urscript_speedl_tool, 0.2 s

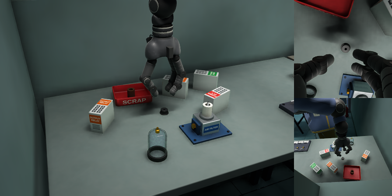R 45 388 758, 1 100 -1, 89 -1 45, 35, tips 0 -29 176, 15 29 178, -15 29 178. Camera 482, -1 48 88, 100 1 0

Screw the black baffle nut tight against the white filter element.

speedl(in_tool([0.008, 0.000, 0.072, 0.00, 0.00, 0.00]), a=5)
rq_move(196)
set_thumb([0.000, 0.000, 0.000])
set_index([0.000, 0.000, 0.000])
set_middle([0.000, 0.000, 0.000])
